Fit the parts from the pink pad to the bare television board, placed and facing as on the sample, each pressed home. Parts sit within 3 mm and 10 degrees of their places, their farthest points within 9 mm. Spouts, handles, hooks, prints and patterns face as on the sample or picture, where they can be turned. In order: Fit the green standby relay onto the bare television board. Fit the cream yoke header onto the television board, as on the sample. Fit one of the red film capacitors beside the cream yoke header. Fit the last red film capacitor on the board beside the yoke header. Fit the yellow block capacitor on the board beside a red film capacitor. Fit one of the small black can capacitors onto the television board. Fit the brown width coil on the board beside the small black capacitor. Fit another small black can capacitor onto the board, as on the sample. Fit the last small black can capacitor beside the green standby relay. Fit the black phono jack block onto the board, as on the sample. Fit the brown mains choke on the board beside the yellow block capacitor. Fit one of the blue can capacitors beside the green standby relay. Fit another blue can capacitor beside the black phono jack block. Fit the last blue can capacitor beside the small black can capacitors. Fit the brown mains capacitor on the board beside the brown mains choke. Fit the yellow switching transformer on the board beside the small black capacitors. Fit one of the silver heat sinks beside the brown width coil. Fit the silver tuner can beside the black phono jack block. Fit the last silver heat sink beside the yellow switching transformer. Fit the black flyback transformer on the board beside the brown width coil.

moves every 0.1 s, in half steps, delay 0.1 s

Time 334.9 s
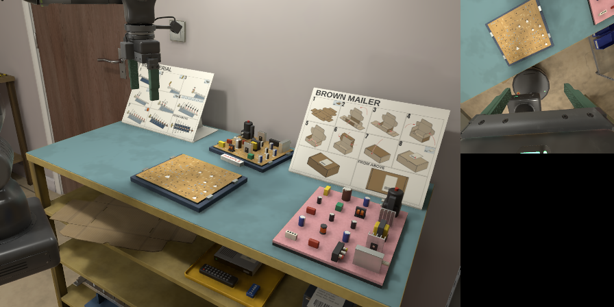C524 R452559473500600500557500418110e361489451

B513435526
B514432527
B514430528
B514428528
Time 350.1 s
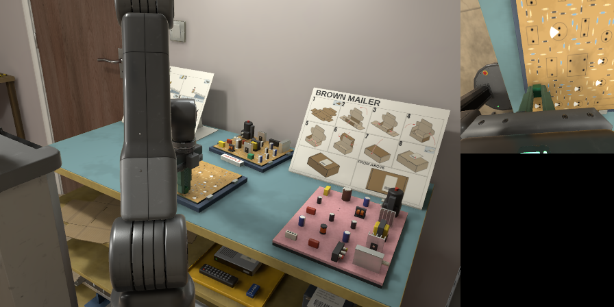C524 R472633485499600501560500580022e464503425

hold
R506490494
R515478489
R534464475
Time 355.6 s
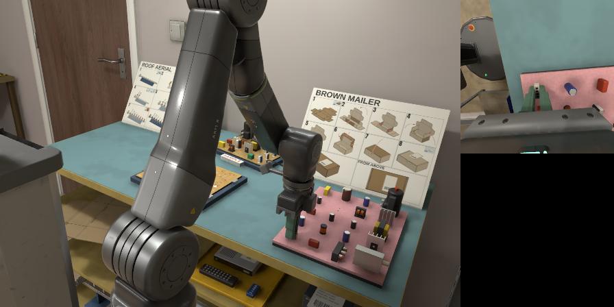C524 R542633436500600500554500584009e498498406

R477434520
R460446542
R441468562
R429486573
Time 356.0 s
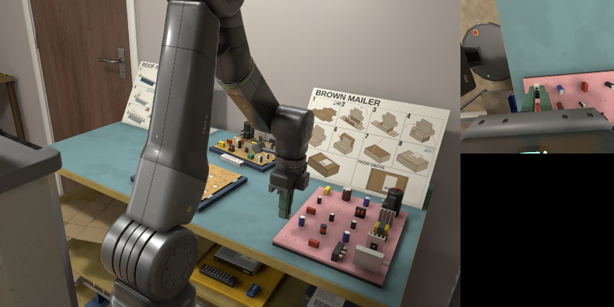C524 R534622445500600500554500584009e489495402

R425494578
R423500579501502502500
R422502577
R423500579500502500500
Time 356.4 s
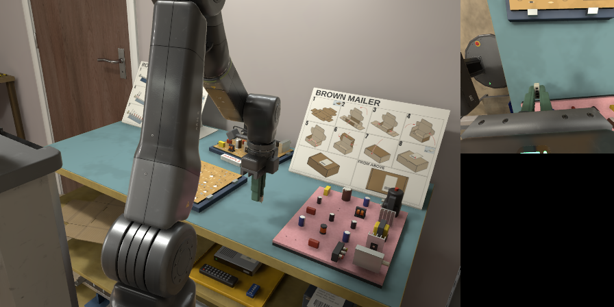C524 R520621459500600500555500584009e484495406

R425500578500502500500
R425500578501504502500
R424500576
R424500576503502501500
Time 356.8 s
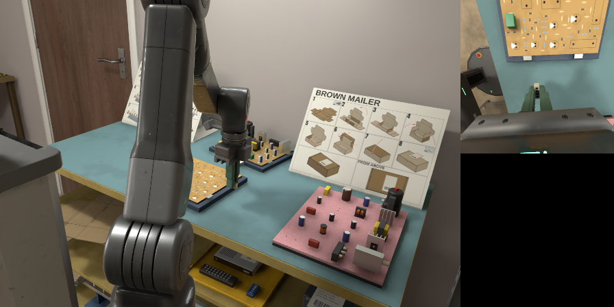C524 R502622478500600499557500582009e477499416

R425500578503502501500
R425500578501504502500
R425498578
R424498576500502500500
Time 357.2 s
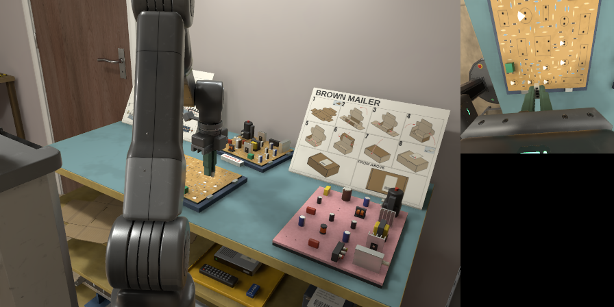C524 R488622493500600500558500581009e472502423

R424498576500502500500
R426500575
R427500577501502502500
R426504575
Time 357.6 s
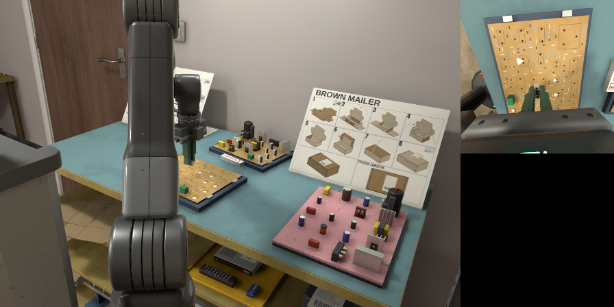C524 R470622512500600499559501580009e463510436

R428508572503502501500
R439512563
R451512551
R470510531
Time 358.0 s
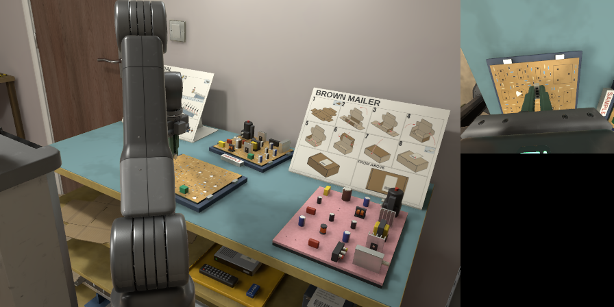C524 R457624525500600500560500580009e457517444

R485504514
R497500502
R499498498
hold
hold
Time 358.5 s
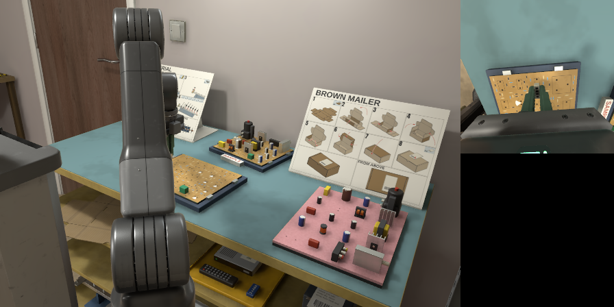C524 R454625528500600500560500580009e455521447

hold
hold
R502498496
hold
R502496496
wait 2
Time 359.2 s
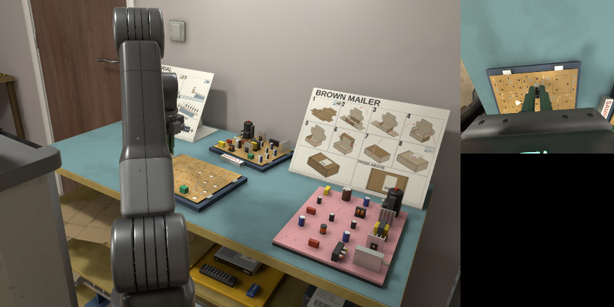C524 R454625528500600500560500580009e455520447

R499506498
R499514498
R502522499
R502522499
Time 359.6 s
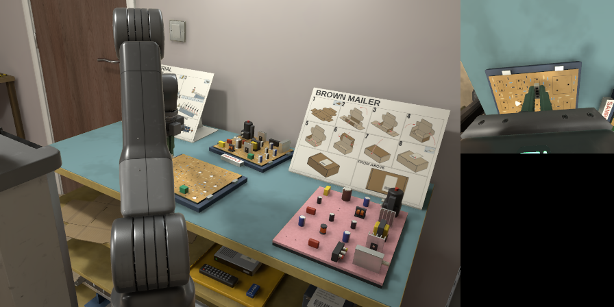C524 R454627528500600500560500580009e455522448

R501518497
R498514497
R501512497
R501512497
